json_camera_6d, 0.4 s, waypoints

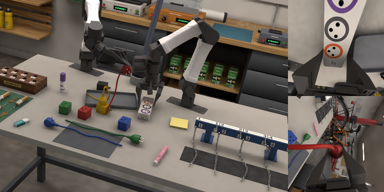R -69 -108 1483, 66 60 -46, 50 -80 -33, 35. L 12 31 1735, -12 84 53, -97 -21 11, 68. Camera 819, 13 -89 -45
{"right": {"position": [-0.069, -0.108, 1.483], "rotation": [0.562, 0.015, 0.827, 0.501, -0.802, -0.326], "gripper": 0.035}, "left": {"position": [0.012, 0.031, 1.735], "rotation": [-0.210, 0.499, -0.841, -0.970, -0.215, 0.114], "gripper": 0.068}}

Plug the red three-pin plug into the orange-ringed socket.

{"right": {"position": [-0.069, -0.107, 1.483], "rotation": [0.562, 0.015, 0.827, 0.501, -0.801, -0.326], "gripper": 0.025}, "left": {"position": [0.018, 0.028, 1.757], "rotation": [-0.210, 0.249, -0.946, -0.968, -0.185, 0.167], "gripper": 0.068}}
